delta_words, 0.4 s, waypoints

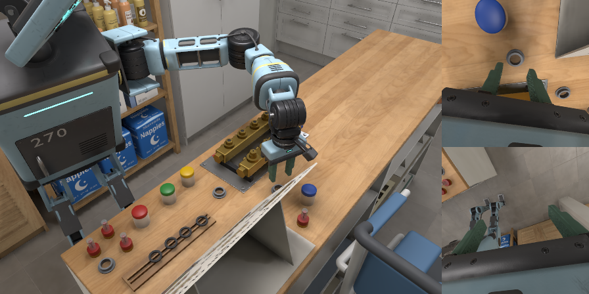R -647 419 370, 0 100 0, -80 0 -59, 110. L 146 691 683, 0 100 1, -90 0 -44, 43. Base. Camera 763, -2 65 76, 100 3 0

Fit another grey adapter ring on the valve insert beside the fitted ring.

R right 0 L left 1 down 56 tipaway 0 B500500500
